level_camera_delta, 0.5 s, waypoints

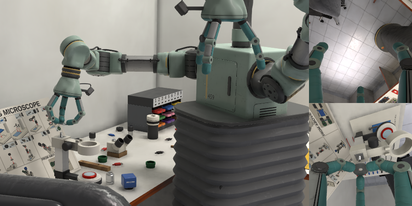R -288 394 1515, -16 97 -17, 28 -12 -95, 27, tips 0 -21 132, 19 10 133, -19 11 133. L 147 132 1039, 1 100 0, -50 0 87, 142, tips 0 82 147, 71 -41 147, -71 -41 147. Base. Camera 638, 0 21 98, 100 -2 0

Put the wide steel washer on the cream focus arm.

R499522502495500504485t500503498i497498498m504498497 L499500500500500501500 B500500500
